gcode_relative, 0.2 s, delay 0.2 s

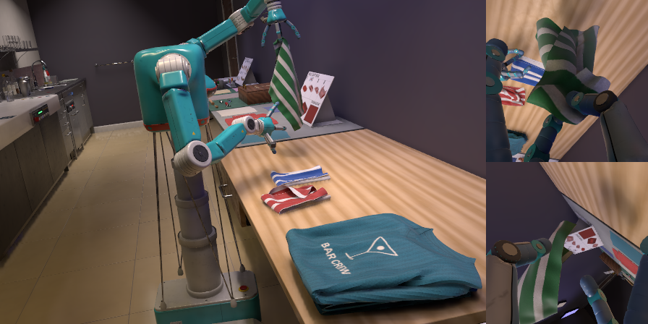R 388 -85 970, 67 69 -26, -72 70 -1, 45, tips 0 -29 124, 97 0 108, 0 29 123, -96 0 108. L 456 81 1299, 10 -11 -99, 25 97 -8, 0, tips 0 8 122, 76 0 121, 0 -3 120, -75 0 122. Base. Camera 151 -1790 1357, 5 96 -29, 99 -8 -11

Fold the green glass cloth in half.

T1 G91 G1 X0.0 Y0.0 Z0.0 A0.0 B0.0 C0.0 S45.0
